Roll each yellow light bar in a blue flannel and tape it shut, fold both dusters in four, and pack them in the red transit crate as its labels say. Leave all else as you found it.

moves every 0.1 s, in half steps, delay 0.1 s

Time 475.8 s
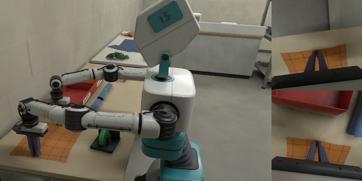C525 R398694537500600500599500488007e470616554 L389694470500600500401500513009e451614430

hold
hold
R500504500500500500497 L500504498500500500497
hold
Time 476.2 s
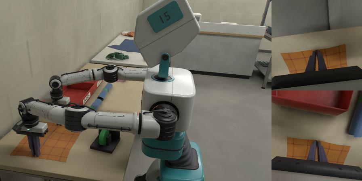C525 R398694537500600500599500487002e470617553 L389694470500600500401500513003e451614429

R500504500500500500505 L500504500500500500504
hold
R500504500500500500495 L500504498500500500495
hold
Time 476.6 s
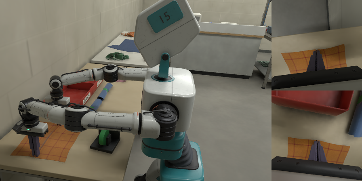C525 R398694537500600500599500487005e470616554 L389694470499600500401500513003e451614429

hold
hold
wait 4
R500496500 L500494500
R502486500 L500486500
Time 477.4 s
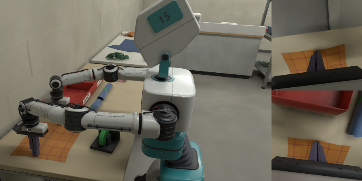C525 R398694537500600500599500487002e470616554 L389694470499600500401500513002e451614429

R502478502 L500478498
R502474502 L502476498
R502474500 L504476498
R502474500500500502500e503472512 L504474498500498500500
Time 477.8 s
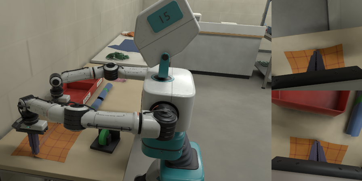C525 R398689537500600500599500487002e470613556 L389689470500600500401500513002e451611427

R502468500500498504500e505468524 L504466498500498504500e505472480
R502460502500498506500e508470530 L508460500500498506500
R502456502500498508500e514464535 L510456497501498510500
R502456500501498510500 L510456497503496510500
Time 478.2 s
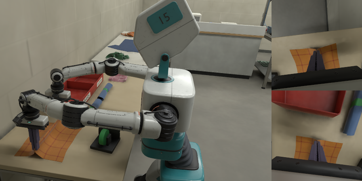C525 R398681537496600500599504489002e472606562 L390681469496600500401496512002e452604421

R502454498501496512500 L510454497501496510500
R500452500501494512500 L510452497501496510500
R496452498501494510500 L512452497501494510500
R492454496501492510500 L512454495501490512500
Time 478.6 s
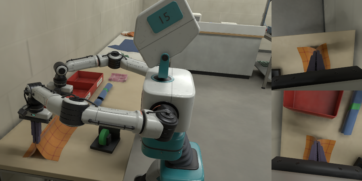C525 R398671537487599501599513492002e475599568 L393671469487599501401487508002e454597413

R488456495501490512500 L514456493501488512500
R484454495501488514500 L514454493499488512500
R482456493501486514500 L514456493499486512500e517462483
R479458491499484512500e508478502 L513460491499486512500
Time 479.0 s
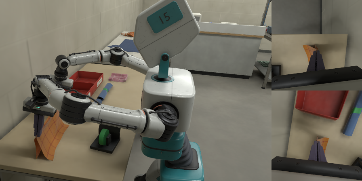C525 R395661535478598500598522500002e477594571 L396660468477597500403477500002e457589408

R477466487499484512500e504484498 L515466489499484510500
R473472482499482512500 L513472487499482510500
R470484476499480510500 L513482485499482510500
R468492472499480510500 L513490483498480508500
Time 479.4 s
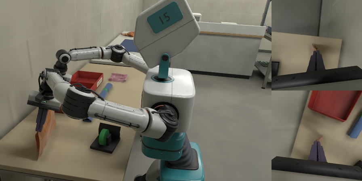C525 R390653532470595495594530513002e477593569 L399653465469595495406469487002e460584404

R466496468499480510500 L513496481496478508500
R464496468497480510500 L515498481496478508500
R464498466497478510500 L515498483498480508500
R464500468497478510500 L513498481498480508500
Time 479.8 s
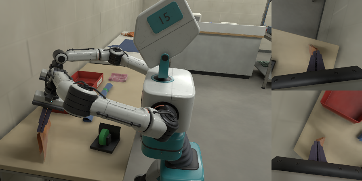C525 R383653525465593488589537526002e474596563 L402652461464593488411462473002e462581403

R466498466499478510500 L513500479496478508500
R468498470499480510500 L513498481496478508500
R481498481498488506500 L509498489
R494500494
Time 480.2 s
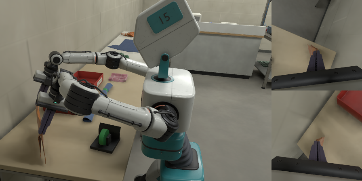C525 R376652518461590481581543539002e472599557 L405652457461590481419456461002e463580403

R498500500500500502500 L500500500500498500500
hold
hold
hold
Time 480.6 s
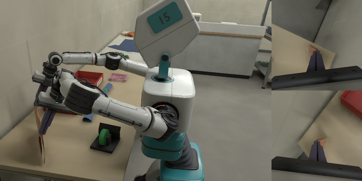C525 R375652518460590481581544539002e472599557 L405652457461590481419456460002e463580403

hold
hold
hold
hold
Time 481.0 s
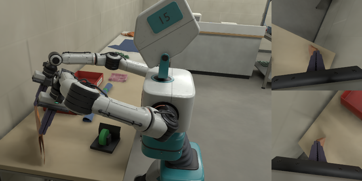C525 R375652518460590481581544539002e472599557 L405652457461590481419456460002e463580403

hold
R506512504502500498500 L506514502
R510524505 L512526505500500498500e498502502
R512530507502500496500 L514530507502500496500e498502502
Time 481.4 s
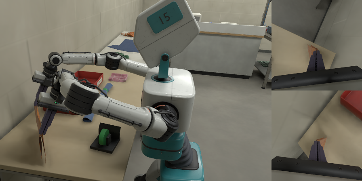C525 R376654518461590482581543540002e472600559 L406654457461590481419457460002e462580403

R515528509502500496500 L516528507502500496500
R519528509502500496500 L518528507502500494500
R521528511504500494500e507500518 L521528509504500494500
R523528515504500494500e503498516 L523526513504500494500
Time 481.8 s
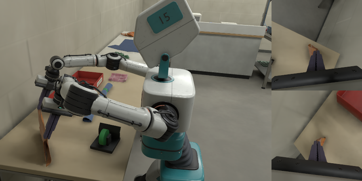C525 R380660520464592483583540540002e473601562 L410660459464592482417460460002e461582403

R525526513504498494500 L525526513504500494500
R527528514504500492500 L527528512504500492500
R527528514504500492500 L527528512504500492500
R527526512504500494500 L527526512504498494500
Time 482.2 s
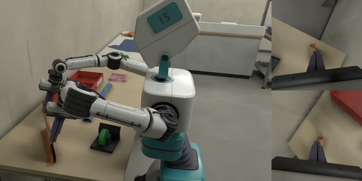C525 R385666523469594485585534541002e474602567 L415666462469594485415466459002e460585404

R527526512504500494500 L527526512504500494500
R525526513504500492500 L527526512504500492500
R525526513504500492500 L525526511504500492500
R525526513504498494500 L525526511502500494500
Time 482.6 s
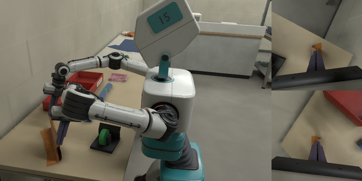C525 R391672526474596487586529542002e475603570 L421672465474596488414471458002e459587404

R525524513504498494500 L525526513502500494500
R525524513504500494500 L525526513504500494500
R525526513504500494500e505498512 L525524511504498494500e496506504
R525524513502500494500 L525522511504498494500e496504506
